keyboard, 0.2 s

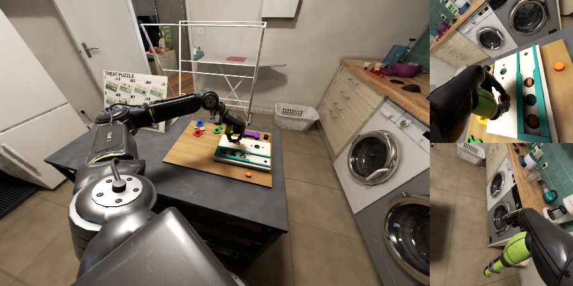R 474 163 -42, 0 100 0, 71 0 71, 96, tips 15 -12 123, 21 106 124, 4 106 125, -13 107 122, -28 104 102. L 89 413 482, 4 100 2, -99 5 -14, 6, tips 15 -31 124, 16 -60 125, 6 -43 67, -10 -40 59, -21 -40 54. Base. Head 45 42. Camera 508, 0 67 74, 100 0 0

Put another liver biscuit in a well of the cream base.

L> a7 f8 s29 x6 middle 0 0 -2 little 0 -1 -1
